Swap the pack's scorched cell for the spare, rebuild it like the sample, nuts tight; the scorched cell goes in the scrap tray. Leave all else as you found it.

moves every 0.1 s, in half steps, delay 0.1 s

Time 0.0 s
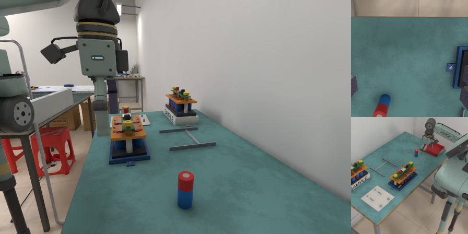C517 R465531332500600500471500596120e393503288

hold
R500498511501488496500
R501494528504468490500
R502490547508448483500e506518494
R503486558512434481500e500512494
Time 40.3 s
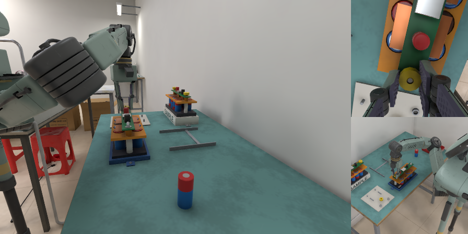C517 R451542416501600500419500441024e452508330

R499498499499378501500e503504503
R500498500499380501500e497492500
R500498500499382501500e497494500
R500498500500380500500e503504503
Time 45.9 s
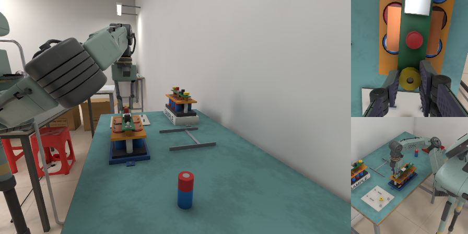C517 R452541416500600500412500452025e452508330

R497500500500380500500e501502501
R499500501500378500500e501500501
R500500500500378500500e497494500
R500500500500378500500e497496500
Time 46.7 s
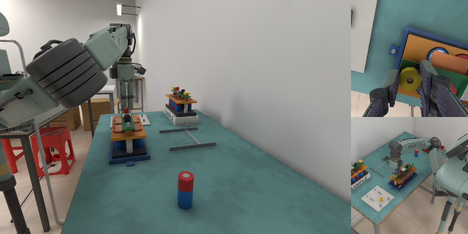C517 R451541416500600500563500423025e452508330

R501500499500388500500e522538515
R501500499500428500500
hold
hold
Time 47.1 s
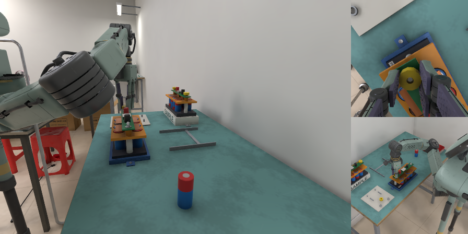C517 R451541416500600500597500477025e455513332

hold
R501500499500550500510e484472490
R501500499500598500508e468446481
R501500499499620499500e460434478
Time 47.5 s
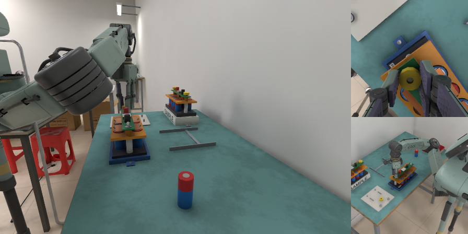C517 R451541416500600500590500456028e454511331

R500500500500622500500
R499500501500622500500e474462489
R500500500500620500500e489482495
R500500500500622500500e497496497
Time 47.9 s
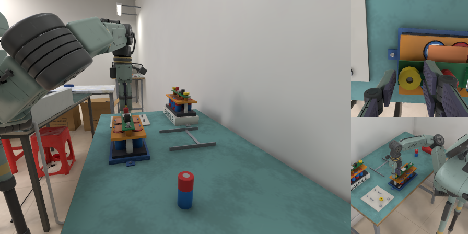C517 R451541416500600500522500403033e447500328

R500500500500618500500e501502499
R500500500500620500500e500500500
R500500500500622500500e500500500
R500500500500622500500e503504500
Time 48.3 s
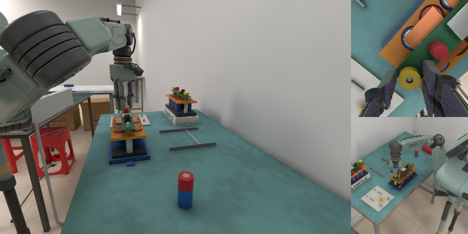C517 R451541416500600500440500420033e446499328

R500500500500620500500e499498501
R500500500500622500500e497496500
R500500500500622500500e500500500
R500500500500622500500e504506501
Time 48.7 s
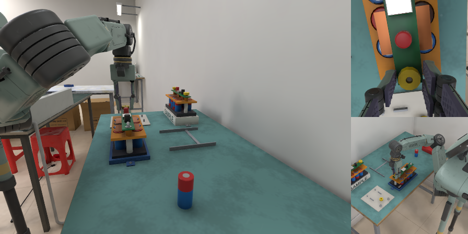C517 R451541416500600500400500496033e446499327

R500500500500620500500e503504503
R500500500500620500500e501502501
R500500500500620500500e497496500
R500500500500620500500e497496500
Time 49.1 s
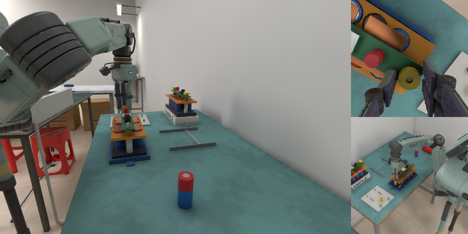C517 R451541416500600500433500574033e447499328

R500500500500620500500e501502501
R500500500500620500500e500500500
R500500500500620500500e500498500
R500500500500620500500e500500500
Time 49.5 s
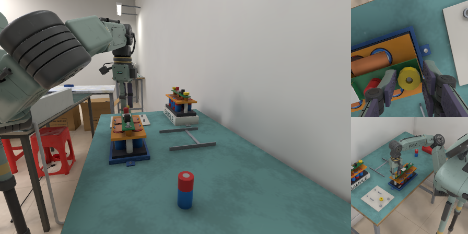C517 R451541416500600500514500599033e446499328

R500500500500620500500e501502501
R500500500500622500500
R500500500500604500487e489484497
R500500500500522500500e517526502
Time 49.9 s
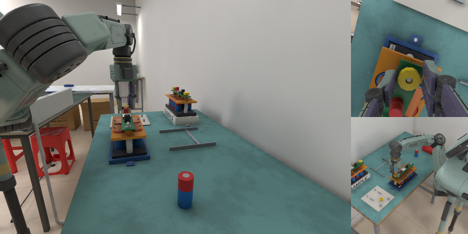C517 R451541416500600500585500553033e445497327

R500500500501434501500
R500500500500388500500
R500500500500378500500e526540511
R501500501500378500500e509512505
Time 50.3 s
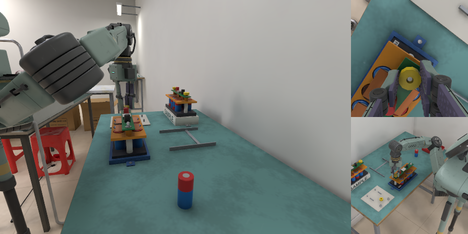C517 R451541416500600500553500585026e451506329

R500500500500378500494e501502501
R500500500500380500500e501504501
R500500500500380500500e499498499
R499500501500378500500e496492499
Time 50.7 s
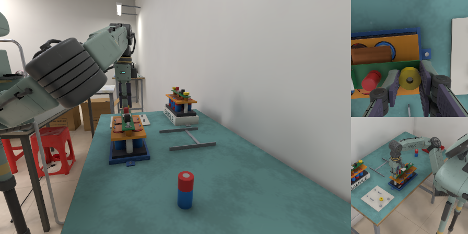C517 R451541416500600500468500595025e452508330

R499500501500380500500e500498500
R499500501500380500500e504506504
R499500501500376500500e503504503
R500500500500378500500e496494499
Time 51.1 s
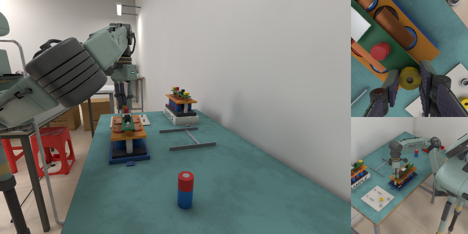C517 R451541416500600500407500536025e452508330

R500500500500380500500e499498499
R500500500500382500500e501502501
R499500501500380500500e501500501
R500500500500380500500e497496500
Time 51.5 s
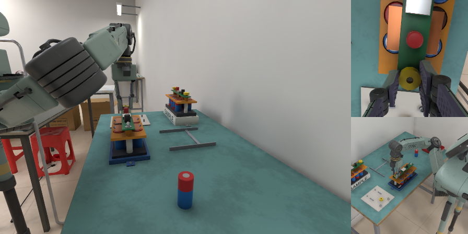C517 R451541416500600500412500452025e452508330

R500500500500376500500e501502501
R500500500500380500500e501502501
R500500500500378500500e500500500
R500500500500382500500e497496500
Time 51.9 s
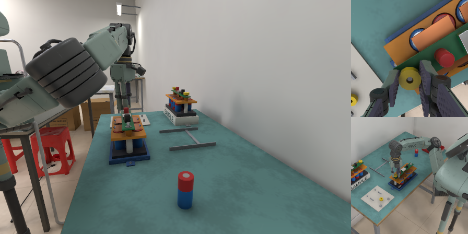C517 R451541416500600500483500401025e452508330

R500500500500380500500e496494499
R500500500500378500500e501502501
R500500500500380500500e503504503
R500500500500380500500e516526510
